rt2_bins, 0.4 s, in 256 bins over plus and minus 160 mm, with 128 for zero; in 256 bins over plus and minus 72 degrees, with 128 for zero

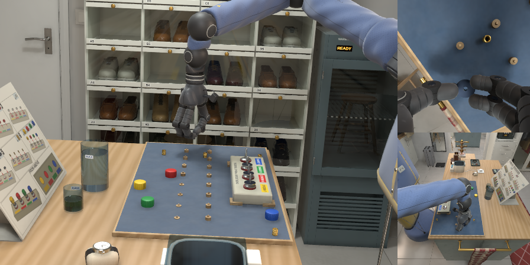R 703 -416 59, 0 0 -100, 52 86 0, 15, tips 0 -19 158, 15 18 160, -15 18 160. Camera 563 1376 610, 6 -96 -29, -100 -8 4

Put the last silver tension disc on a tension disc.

0 78 174 149 128 128 127 255 128 127 129 128 129 129 128 128 128
